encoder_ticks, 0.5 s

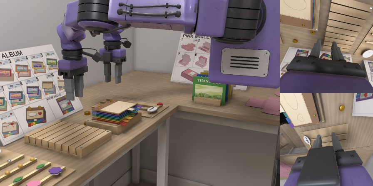R joints 101 34 65 87 -54 -86 -10, 556 -164 110, 0 0 -100, 99 -11 0, 36. L joints 94 17 72 70 -53 -91 72, 583 71 104, -1 0 -100, 10 100 0, 36. Torso joints 810. Base. Camera -8 974 400, 35 -90 -26, -93 -37 1
3200,2437,2792,3033,1435,1066,1933,36,3121,2241,2870,2839,1448,1010,2869,36,810,0,0,2048

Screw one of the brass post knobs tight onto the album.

3233,2305,2732,2954,1501,1117,2385,36,3040,2307,2943,2663,1794,885,2897,36,810,0,0,2048
